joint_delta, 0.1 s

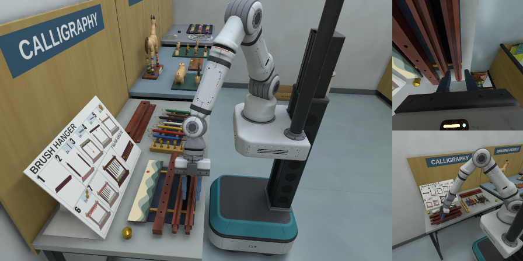R joints -56 35 114 69 18 81, 333 510 69, 0 49 -87, -100 -1 0, 33. Torso joints 442. Base. Camera 286 1047 687, 6 -83 -56, -100 -8 2

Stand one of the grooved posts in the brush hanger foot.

R499517499549494450500 B500500500
